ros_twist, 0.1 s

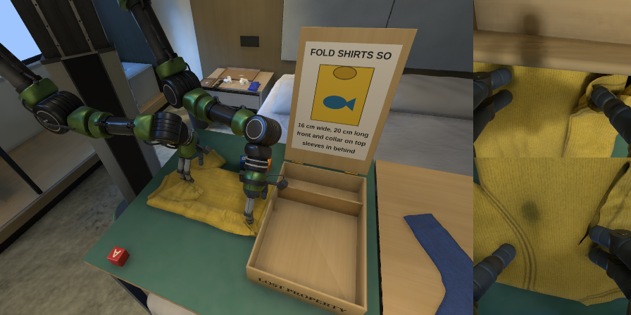R 375 235 29, 0 -1 -100, 68 -73 1, 70, tips 0 -44 146, 12 43 147, -12 43 147. L 616 347 31, -1 0 -100, 68 -73 -1, 76, tips 0 47 146, 12 -46 147, -12 -46 147. Base. Camera 996 148 607, -69 28 -66, 43 90 -7

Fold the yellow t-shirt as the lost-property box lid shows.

right_twist: {linear: {x: -0.027, y: 0.027, z: 0.009}, angular: {x: 0.00, y: 0.00, z: 0.00}}
right_gripper: {position: 0.070}
right_thumb: {thumb_x: 0.000, thumb_y: 0.000, thumb_z: 0.000}
right_index: {index_x: 0.000, index_y: 0.000, index_z: 0.000}
right_middle: {middle_x: 0.000, middle_y: 0.000, middle_z: 0.000}
left_twist: {linear: {x: -0.030, y: 0.032, z: 0.014}, angular: {x: -0.01, y: -0.09, z: 0.00}}
left_gripper: {position: 0.076}
left_thumb: {thumb_x: 0.000, thumb_y: 0.000, thumb_z: 0.000}
left_index: {index_x: 0.000, index_y: 0.000, index_z: 0.000}
left_middle: {middle_x: 0.000, middle_y: 0.000, middle_z: 0.000}
cmd_vel: {linear: {x: 0.000, y: 0.000}, angular: {z: 0.00}}
